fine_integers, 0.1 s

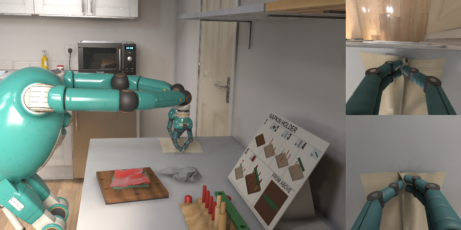R 680 -109 18, 0 0 -100, -100 4 0, 0, tips 0 -6 146, 12 8 147, -12 11 147. L 691 89 18, 1 1 -100, 100 -4 1, 0, tips 0 6 144, 12 -10 147, -12 -10 147. Base. Camera 305 -1797 559, 19 96 -22, 98 -18 3
67995,-10897,1778,21772,-22634,91,0,0,-621,14568,1152,821,14700,-1151,1065,14690,69137,8947,1798,-22598,-21819,-139,0,0,636,14425,1151,-954,14650,-1152,-974,14675,0,0,0

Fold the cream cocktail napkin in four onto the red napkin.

68001,-10894,2036,21752,-22625,83,0,0,980,13712,1152,-476,14133,-1152,-275,14119,69172,8917,2056,-22587,-21800,-133,0,0,-601,13852,1151,313,14110,-1152,202,14176,1,3,0
